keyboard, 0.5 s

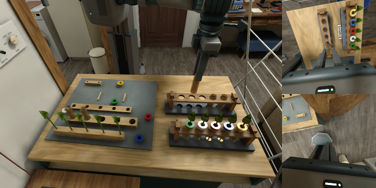R -532 226 945, 0 100 0, -90 0 43, 2. L 201 387 478, 0 100 0, -9 0 -100, 25. Base. Camera 1485, -4 71 70, 100 5 0

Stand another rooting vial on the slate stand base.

R> z4 L> d30 f35 w5 x24
